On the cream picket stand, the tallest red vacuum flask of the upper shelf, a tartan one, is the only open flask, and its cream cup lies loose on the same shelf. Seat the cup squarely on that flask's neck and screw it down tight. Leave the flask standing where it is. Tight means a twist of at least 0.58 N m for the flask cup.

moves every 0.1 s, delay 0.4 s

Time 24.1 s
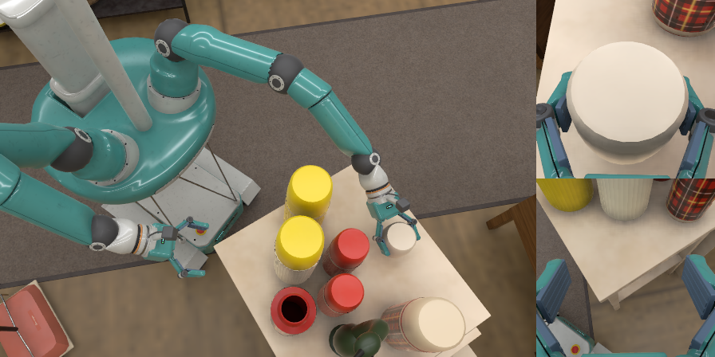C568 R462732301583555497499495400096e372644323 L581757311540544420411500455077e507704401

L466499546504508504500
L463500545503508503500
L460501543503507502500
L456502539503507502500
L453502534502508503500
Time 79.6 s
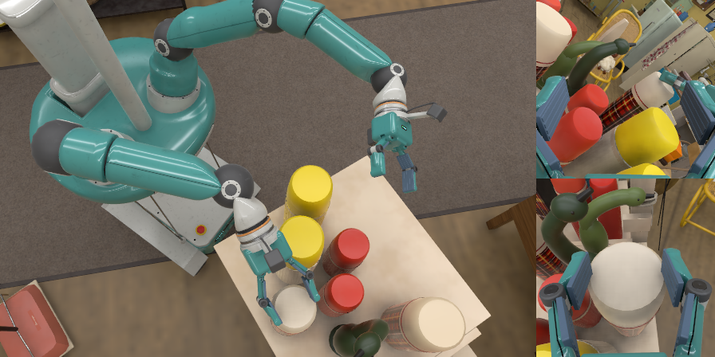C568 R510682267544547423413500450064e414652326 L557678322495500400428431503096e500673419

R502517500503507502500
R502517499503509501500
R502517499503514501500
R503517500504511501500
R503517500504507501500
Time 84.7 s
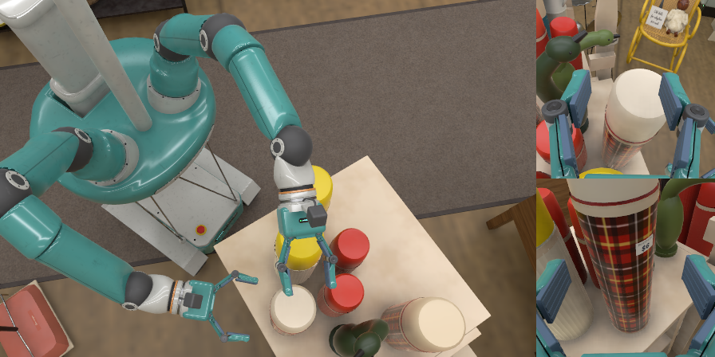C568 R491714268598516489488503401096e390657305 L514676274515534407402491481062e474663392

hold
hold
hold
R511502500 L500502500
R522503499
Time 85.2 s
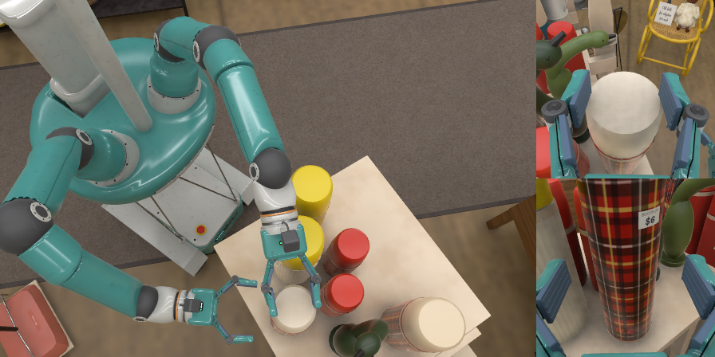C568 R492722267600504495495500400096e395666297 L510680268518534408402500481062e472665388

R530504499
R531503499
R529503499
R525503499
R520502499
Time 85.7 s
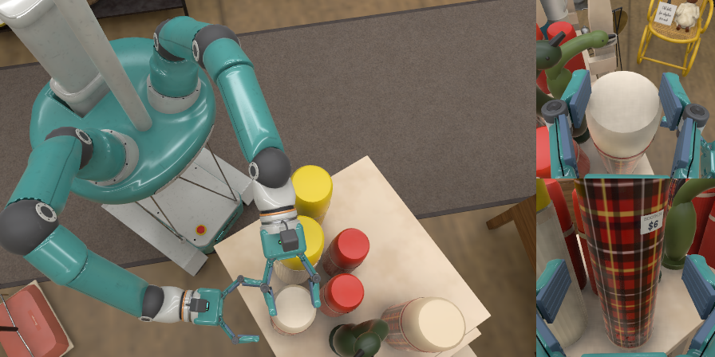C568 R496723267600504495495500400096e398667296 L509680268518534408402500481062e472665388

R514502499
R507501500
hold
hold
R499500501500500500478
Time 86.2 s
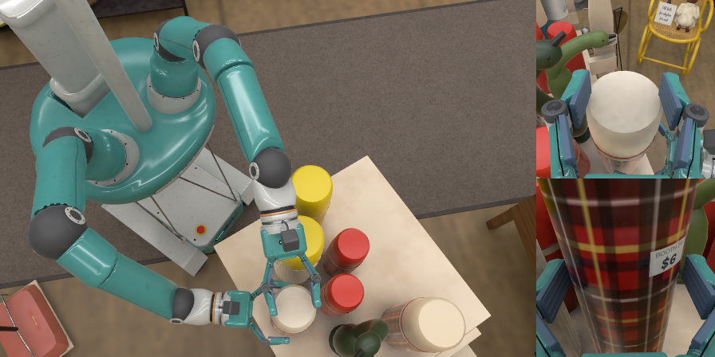C568 R511724267600504495495500400096e408673296 L510680268518534408402500481062e472665388

hold
hold
hold
hold
hold
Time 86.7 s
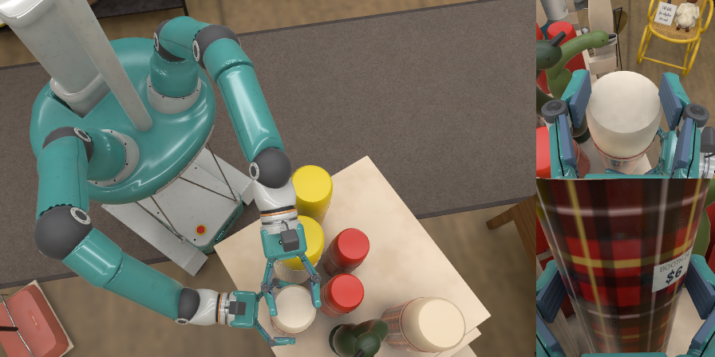C568 R513724267600504495495500400094e409673296 L510680268518534408402500481062e472665388

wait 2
L499503501
L499506502
L499509501
L500510500
hold
L500509499
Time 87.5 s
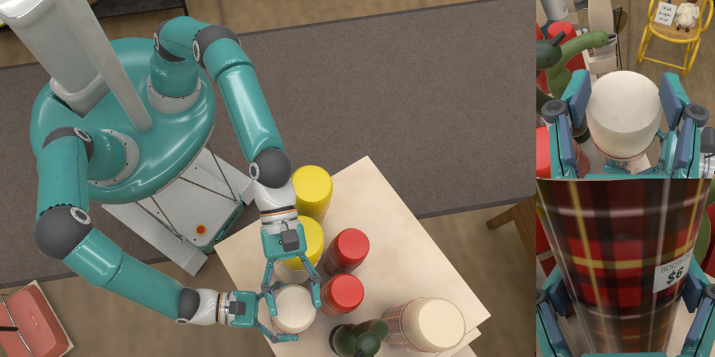C568 R513724267600504495495500400083e409673296 L510681268518534408402500481062e472665388

hold
hold
L500511499
L500513499
L500514499502503500500
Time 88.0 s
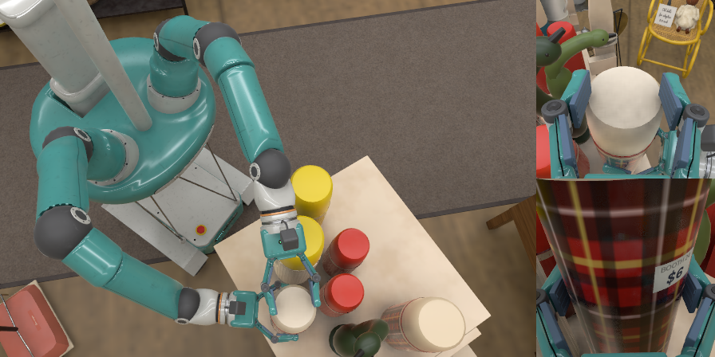C568 R513724267600504495495500400083e409673296 L510682268518533407402500481062e472665389

L500514499503507500500
L500514499503509500500
L500514499503509500500
L500513499503510500500
L500513499503510500500
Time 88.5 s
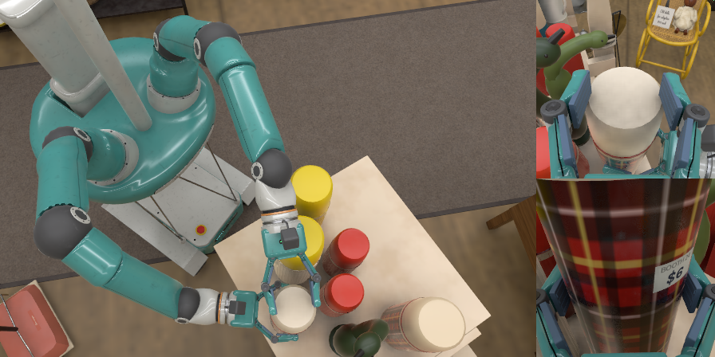C568 R513724267600504494494500400083e409673296 L510682268516532407401500483063e472665389

L500513500503509500500
L499513500503508500500
hold
hold
hold
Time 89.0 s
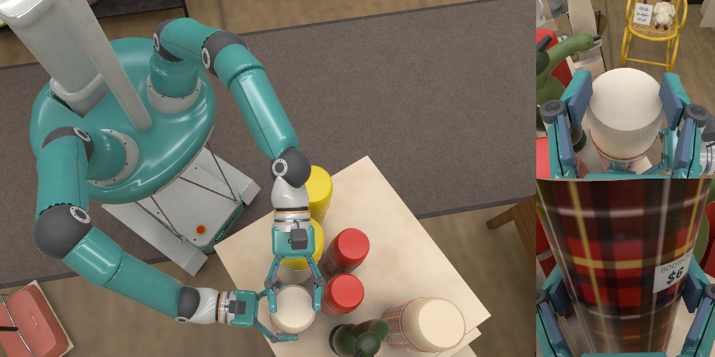C568 R513724267600504494494500400083e409673296 L510682268503532405400500497063e476669387

L499504501503503499504
L498496501503503499533
L499495501
L499496502500500500500
hold
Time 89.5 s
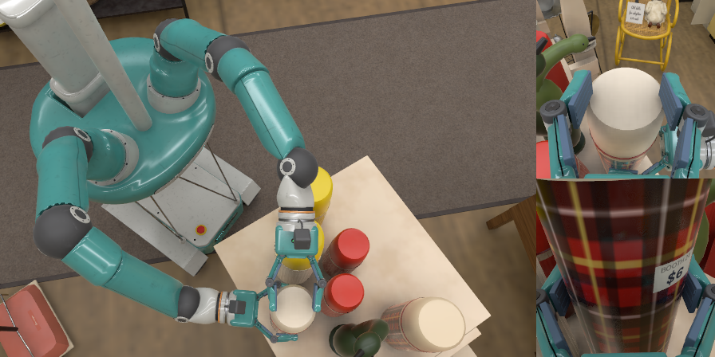C568 R513724267600504494494500400083e409673296 L510682268499532405400500501063e477672386

L499500501
hold
L499501500
L499503497503495500500
L500505494505490500500
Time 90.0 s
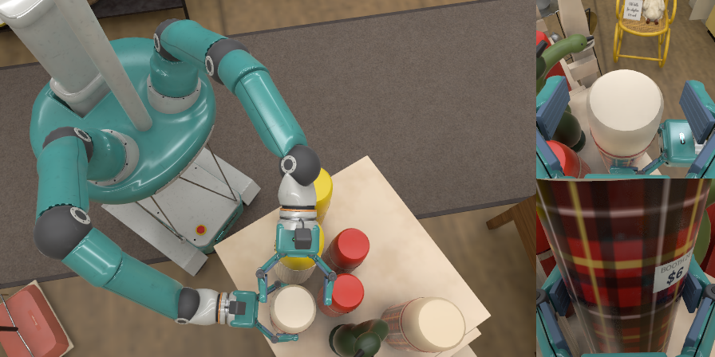C568 R513724267600504495495500400083e409673296 L510680268497534406400500503096e477672385

L499506493506488500500
L500508495506487501500
L500510496505488501500
L500511497504490500500
L499513499503493500500
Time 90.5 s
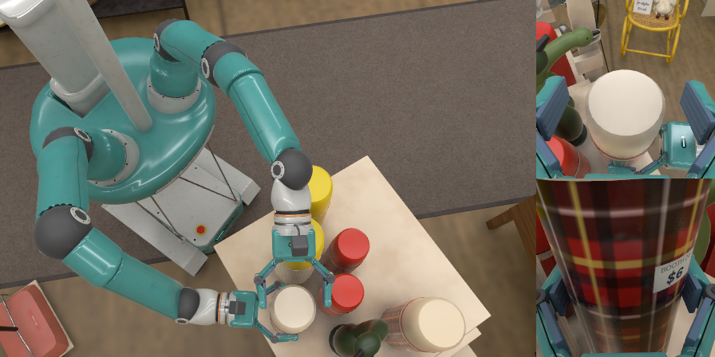C568 R513724267600504495495500400083e409673296 L510682267505539408400500494096e475673384

L499514500502495500500
L500509500
hold
hold
L499501501
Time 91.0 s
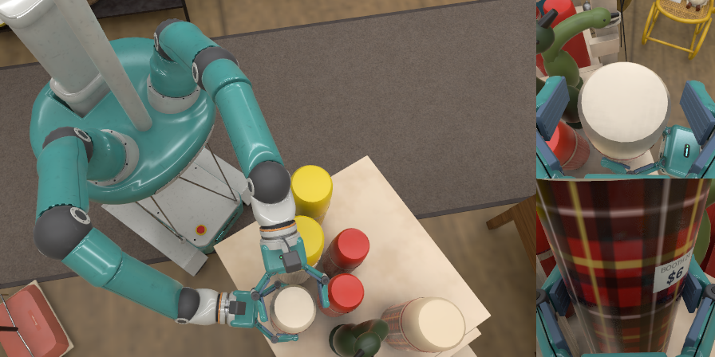C568 R513724267600504495495500400083e409673296 L510687265521546414403500477096e471673381

L499501501500500500471
hold
hold
hold
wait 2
L499501500500502500500
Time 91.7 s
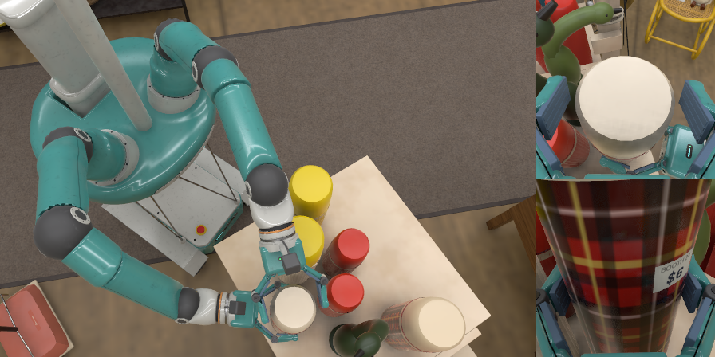C568 R513724267600504495495500400083e409673296 L510689265522546414403500475092e470672381

L499501500500505500500
L499501500500507500500
L498501500500509500500
L498501500500511500500
R499501501 L498501501500511500500
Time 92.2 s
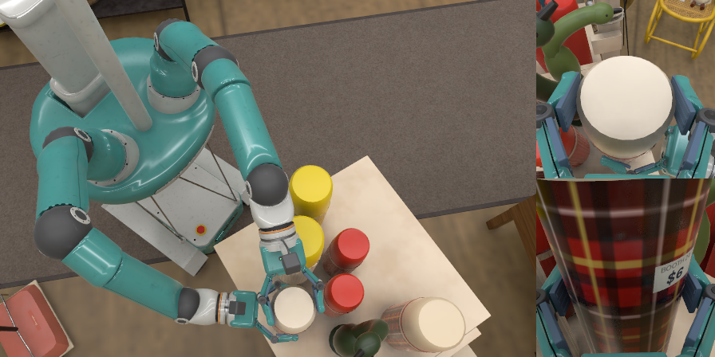C568 R513724267600504494494500400083e409673296 L510689265521546414403500476077e471672381

L497501501499509500500
hold
L498501500500504500500
hold
hold
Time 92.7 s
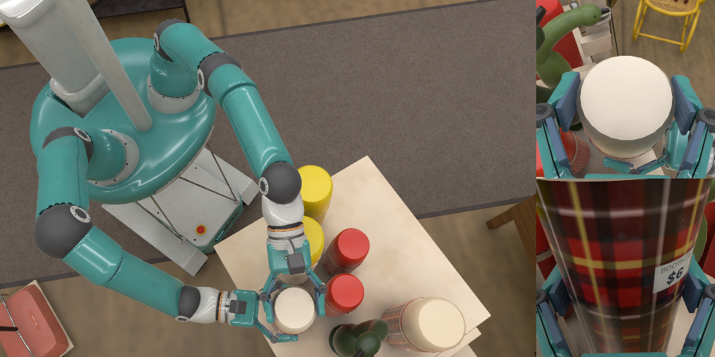C568 R513724267600504492492500400083e409673297 L510689265511547412401500488077e473676379

hold
hold
hold
hold
L498501502
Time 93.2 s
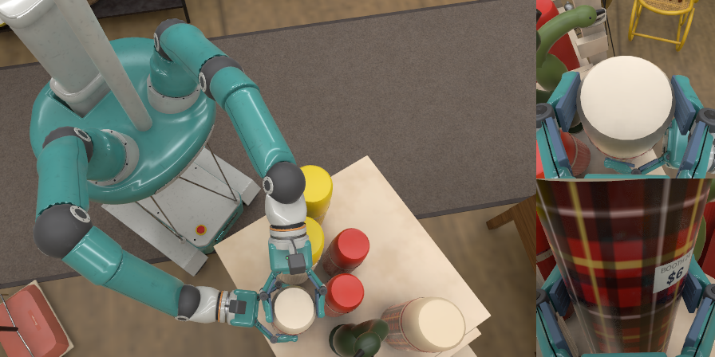C568 R513724266600504492492500400083e409673297 L510689265509546412400500490077e473678379

hold
L498501501
hold
R499501501500497499513 L498501501500503500519
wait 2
R500501500500498500500
hold
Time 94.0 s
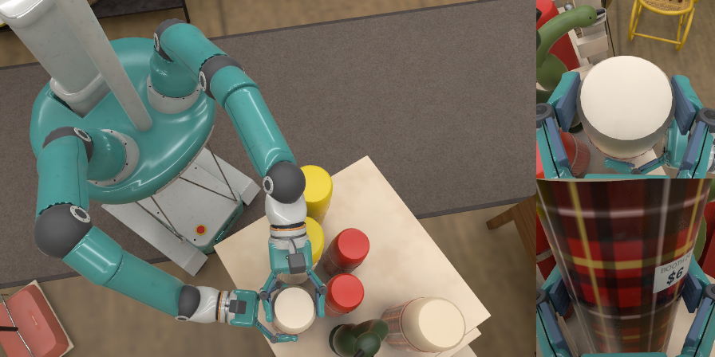C568 R513724266600504492492500400083e409673297 L510689265509546412400500490077e473677379

hold
R497500501 L499499502
R486498501 L499494509
R474496502 L498486518
R462494503 L497480528
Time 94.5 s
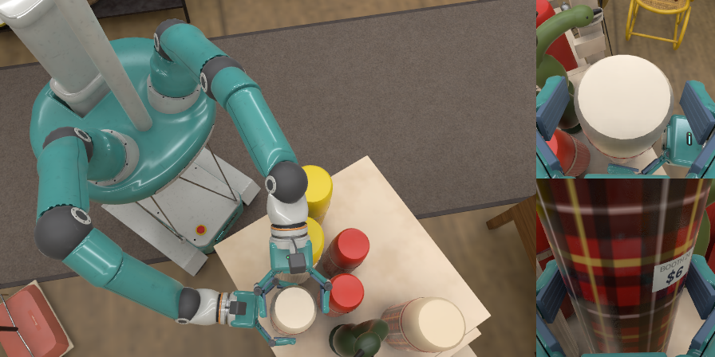C568 R513724267600504495495500400096e409673296 L510689265507546412400500492096e474678379

R456493504 L497479534
R454493503 L499480539
R456494503 L499481542
R461495503 L499483542
R468496503 L499486539
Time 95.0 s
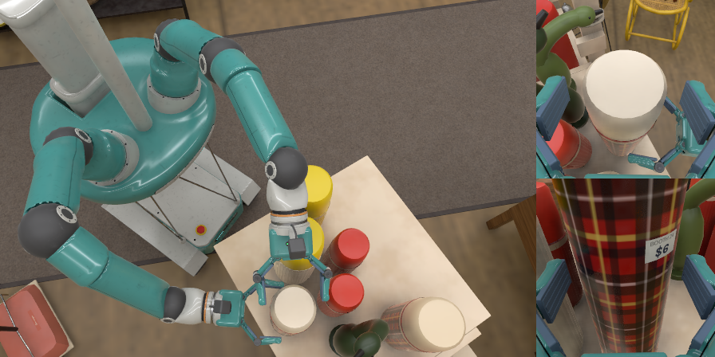C568 R503723267600504495495500400096e402669296 L509684271507546412400500493096e474669387

R481498501 L499489533
L499491526
R500501500 L500496515
hold
hold
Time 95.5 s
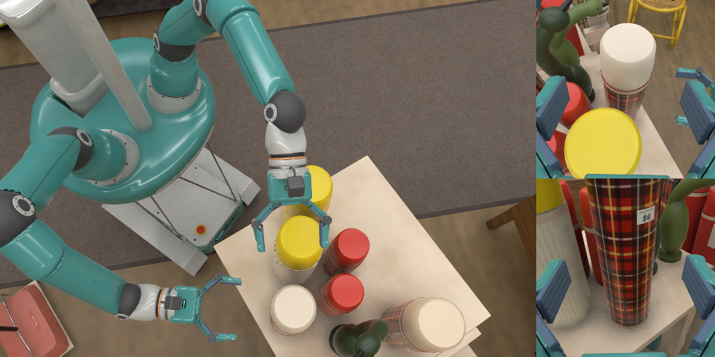C568 R482720268600504495495500400096e388662299 L509674292507546411400500492096e473653408

hold
hold
hold
L500500500
hold
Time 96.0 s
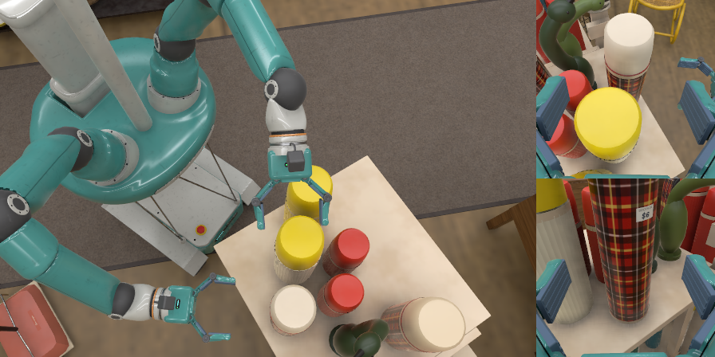C568 R480719268600504495495500400096e387661299 L509672299507546412400500493096e472649414

L500500500
hold
hold
hold
hold
hold
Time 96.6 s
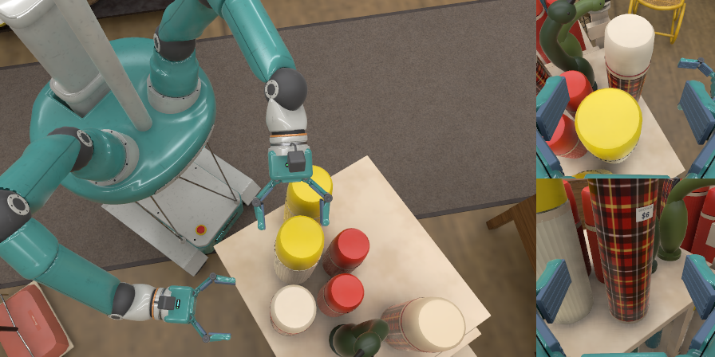C568 R480719268600504495495500400096e387661299 L509671299507546412400500493096e472650414

hold
hold
hold
hold
hold
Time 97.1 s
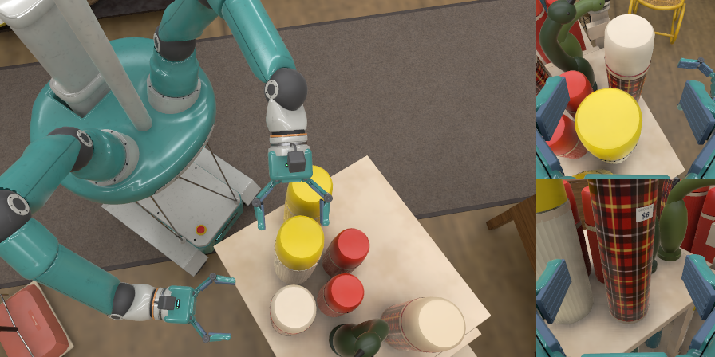C568 R480719268600504495495500400096e387661299 L509671299507546412400500493096e472650414

done
